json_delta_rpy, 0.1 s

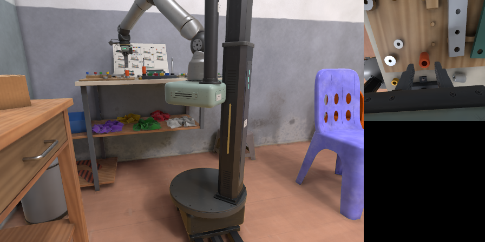R 647 -91 887, 0 0 -100, 71 -71 0, 39. Base. Camera -402 906 876, 51 -82 -26, -85 -52 -1

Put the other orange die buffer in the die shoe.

{"arm": {"position": {"x": 0.0, "y": 0.1, "z": -4.1}, "rotation": {"roll": 0.0, "pitch": 0.0, "yaw": 0.3}}}
